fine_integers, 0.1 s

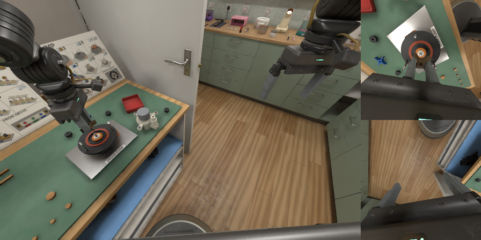R 425 -318 1125, 0 0 -100, 0 100 0, 110. L 442 291 1007, 0 0 -100, -99 -15 0, 23. Camera 129 -5 1360, 67 -4 -74, -6 -100 0
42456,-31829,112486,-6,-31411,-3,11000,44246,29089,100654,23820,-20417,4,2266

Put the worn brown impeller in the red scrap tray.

42461,-31840,112486,-3,-31412,-3,11000,44250,29090,101068,23812,-20422,-19,1392
